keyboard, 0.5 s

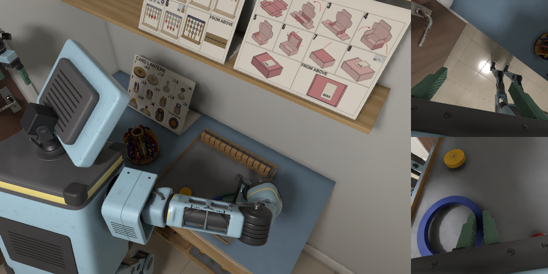R 96 1122 606, -65 71 26, 36 0 93, 13. L -747 694 889, -1 100 0, 97 1 -26, 110. Base. Camera 1157, 0 76 65, 100 0 0

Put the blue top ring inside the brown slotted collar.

R> a73 r45 w62 x4
